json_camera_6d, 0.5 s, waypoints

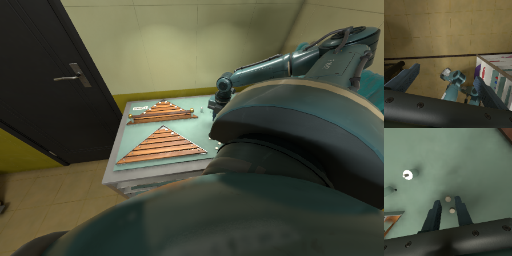R 132 -41 657, 0 67 75, 88 36 -32, 28. L -486 360 34, -1 66 75, 13 -74 66, 110. Base. Head -51 48. Camera 503, 0 -67 -75
{"right": {"position": [0.132, -0.041, 0.657], "rotation": [0.482, -0.652, 0.585, 0.876, 0.362, -0.319], "gripper": 0.028}, "left": {"position": [-0.486, 0.360, 0.034], "rotation": [-0.991, -0.105, 0.081, 0.133, -0.741, 0.658], "gripper": 0.110}, "base": [0.000, 0.000, 0.000], "head": [-0.891, 0.842]}

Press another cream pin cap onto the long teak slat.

{"right": {"position": [0.133, -0.030, 0.670], "rotation": [0.483, -0.653, 0.584, 0.876, 0.362, -0.319], "gripper": 0.028}, "left": {"position": [-0.486, 0.360, 0.034], "rotation": [-0.991, -0.105, 0.081, 0.132, -0.741, 0.658], "gripper": 0.110}, "base": [0.000, 0.000, 0.000], "head": [-0.891, 0.842]}
